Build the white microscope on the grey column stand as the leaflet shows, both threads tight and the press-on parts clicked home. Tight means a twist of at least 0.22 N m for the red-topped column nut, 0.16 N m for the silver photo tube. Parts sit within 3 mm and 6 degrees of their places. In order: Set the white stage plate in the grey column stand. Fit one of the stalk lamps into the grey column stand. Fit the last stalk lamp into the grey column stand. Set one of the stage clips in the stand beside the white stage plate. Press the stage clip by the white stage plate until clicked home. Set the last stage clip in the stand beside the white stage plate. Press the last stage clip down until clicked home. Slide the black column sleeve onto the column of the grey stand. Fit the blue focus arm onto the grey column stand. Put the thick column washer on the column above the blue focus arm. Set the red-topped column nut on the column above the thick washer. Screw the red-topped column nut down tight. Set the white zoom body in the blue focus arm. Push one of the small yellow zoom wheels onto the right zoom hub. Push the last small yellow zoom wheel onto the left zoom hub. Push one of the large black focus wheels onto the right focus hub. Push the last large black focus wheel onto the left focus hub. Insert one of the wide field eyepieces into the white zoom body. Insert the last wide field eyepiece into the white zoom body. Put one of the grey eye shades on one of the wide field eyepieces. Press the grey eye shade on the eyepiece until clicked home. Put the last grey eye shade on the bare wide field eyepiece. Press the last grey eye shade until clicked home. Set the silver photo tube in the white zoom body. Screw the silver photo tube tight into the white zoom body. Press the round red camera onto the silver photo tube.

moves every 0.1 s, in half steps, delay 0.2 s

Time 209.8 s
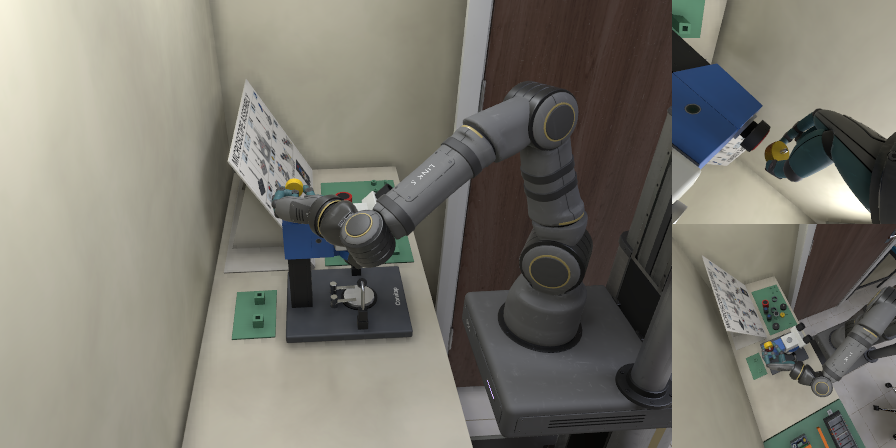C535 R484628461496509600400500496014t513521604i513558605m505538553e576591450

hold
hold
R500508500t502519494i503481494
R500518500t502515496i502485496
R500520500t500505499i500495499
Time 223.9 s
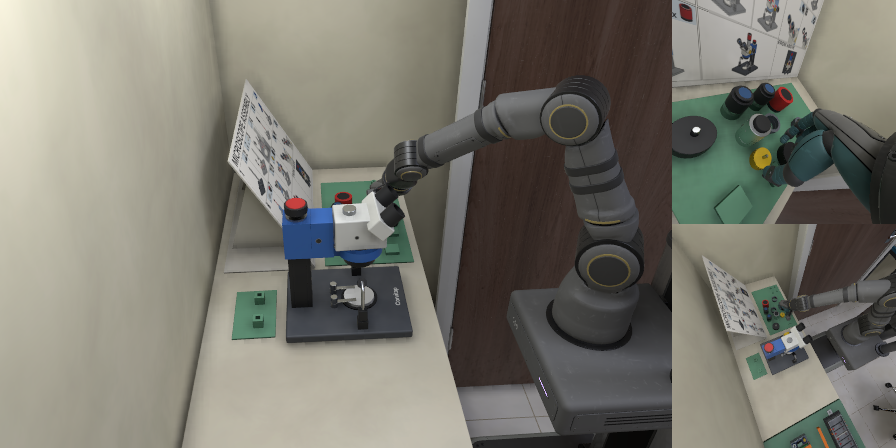C535 R525683519500600499468500595025t512514604i513565605m505536562e592595460

hold
R496512499
R494526499
R494534501
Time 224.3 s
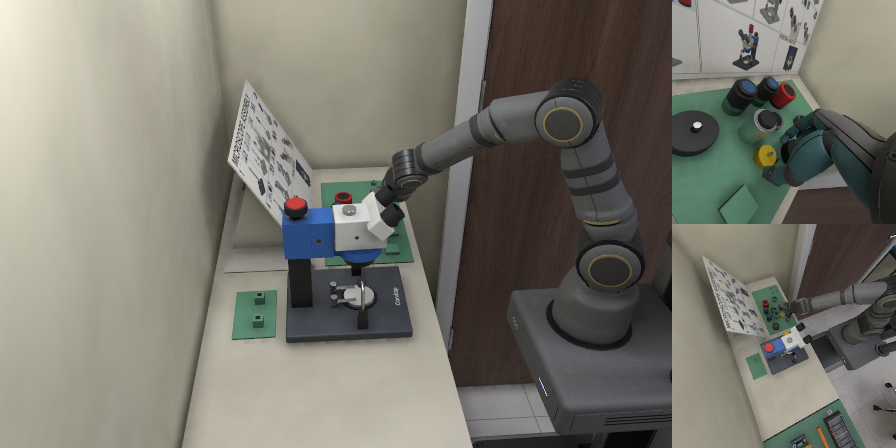C535 R526685519500600500469500595025t512514604i513565605m505536562e592595460

R498534500
R500522502
R500512500
hold
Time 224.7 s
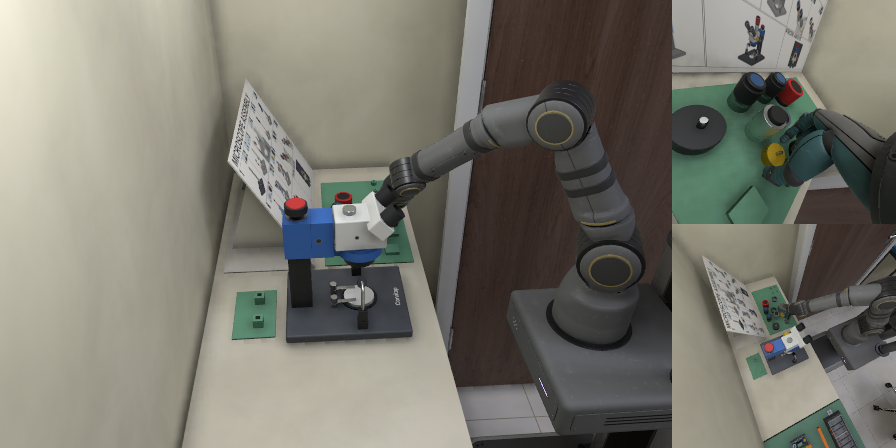C535 R525691519500600500469500595025t512514604i513565605m505536562e588597461

Rt501502500i500497500
Rt501508500i500492500
Rt501504500i500495500
Rt500506500i500495499m500500499
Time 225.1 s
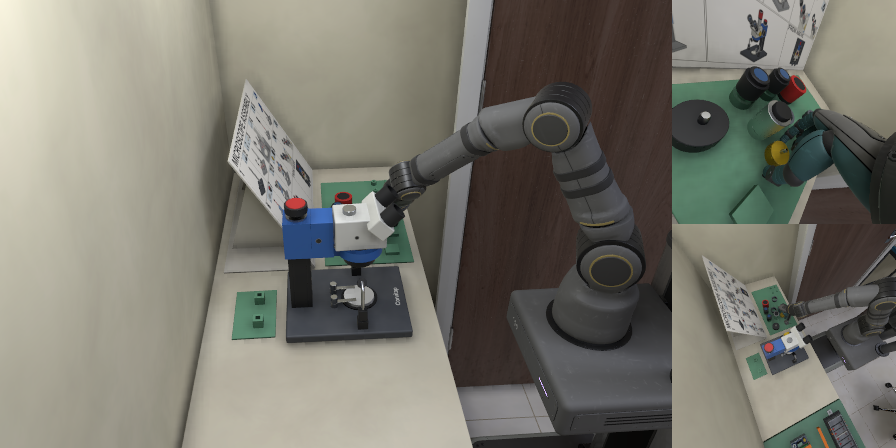C535 R525691519500600500469500595021t513516604i513562605m505536562e588597461

Rt499500500i500498500m500500501
Rt500503500i500496500
Rt500504499i500496499m499500500
Rt501510498i501490497m500500497
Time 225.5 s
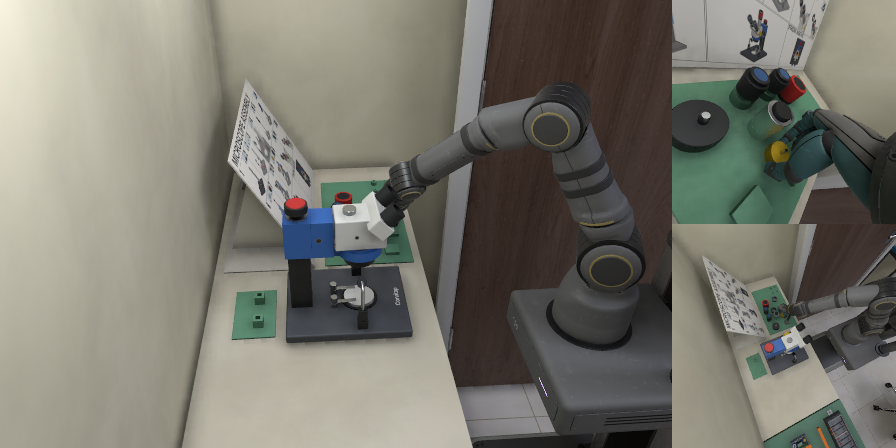C535 R525691519500600500469500595016t513519604i513559605m505536563e588597461

Rt501515496i502485495
Ri502486496m500500497
Rt501516496i502486496m500500497
hold
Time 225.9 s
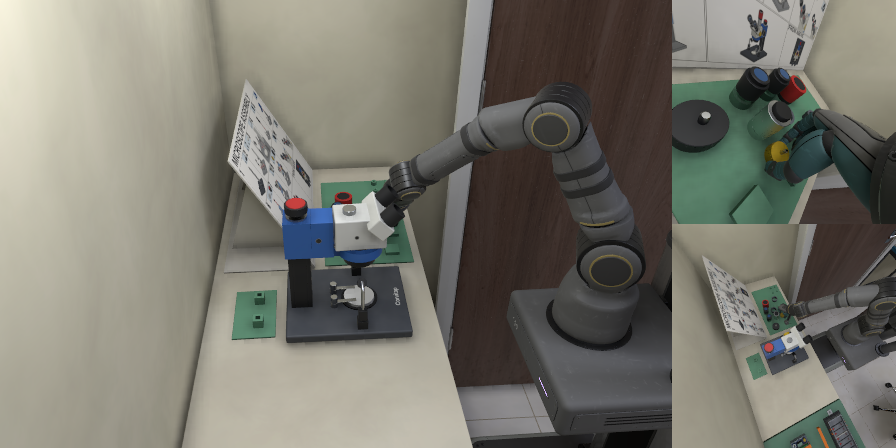C535 R525691519500600500469500595014t513520604i513557605m505536559e588597461

Rm500500497
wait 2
R502476500496498499500t502515496m500500498
R506450499492494500500
R509424494484486501500
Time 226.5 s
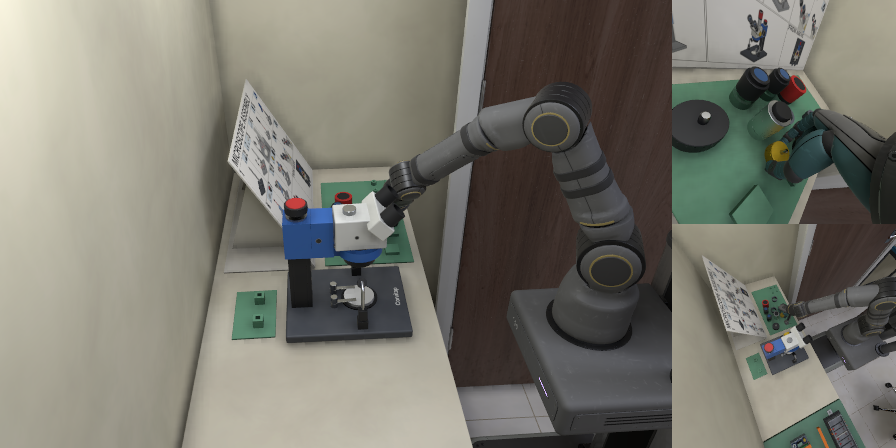C535 R525691519500600500469500595014t513520604i513557605m505537556e588597461

R509410485475478501500m500501498
R505396474467472502500
R497384465461466503500
R485372448454460508500
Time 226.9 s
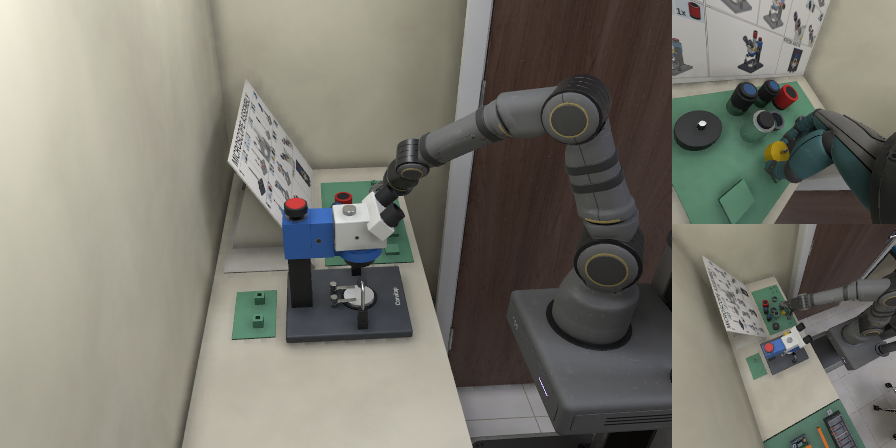C535 R526678517500599489460510591014t513520604i513557605m505537554e599592461

R472362436447456512500
R459360425441454519500
R450364419437452523500
R441372413436452528500
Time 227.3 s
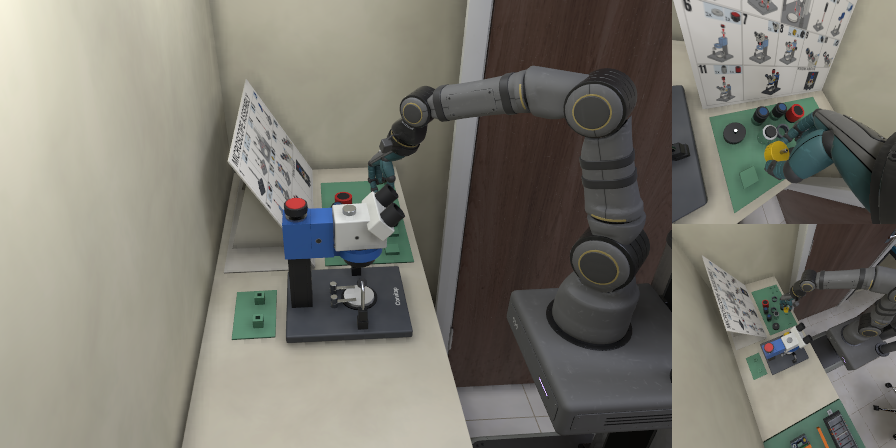C535 R524655507501593463440530574014t513521604i513557605m505538553e603591461

R434380410433454532500
R423392404432458538500
R415404402429460541500e454538558
R403426400426466549500
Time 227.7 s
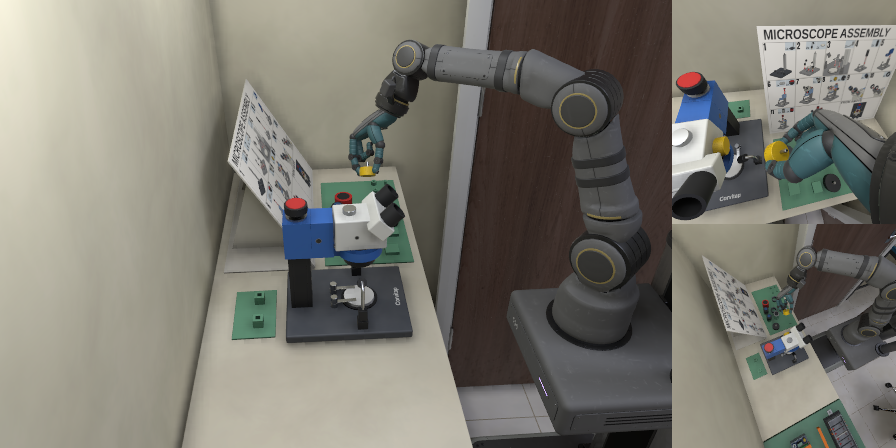C535 R514632491502573431417540539014t513521604i513557605m505538553e597595468

R397448401423470553500
R393486410424478555500
R398522426431484552500
R423554453448492539500
